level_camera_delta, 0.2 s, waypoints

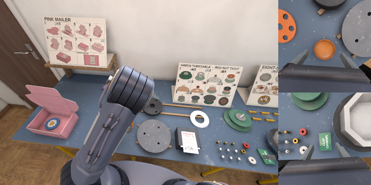R 699 684 160, 3 94 34, 100 0 -8, 74. L -85 685 363, 14 98 11, 62 0 -79, 109. Base. Head 10 48. Camera 742, 0 74 67, 100 0 0

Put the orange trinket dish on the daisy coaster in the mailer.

R500500500 L500504500
